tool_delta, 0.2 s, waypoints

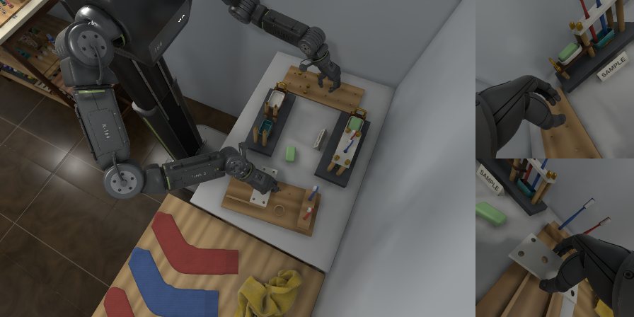R 22 891 281, 0 100 0, 94 0 -34, 54, tips 13 8 104, 20 74 105, 5 74 105, -8 34 48, -18 35 43. L 276 857 659, 0 100 0, -88 0 47, 24, tips 12 -21 104, 20 -58 105, 6 -58 106, -8 -34 56, -18 -33 50. Base. Camera 978, -7 92 40, 100 8 0

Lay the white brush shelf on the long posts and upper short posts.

R555517463500500502485t501513499i500494500m501493500r499500500l500500501 L500500500500500500501t500500500i500500500m500499500r500500500l500500499 B500500500
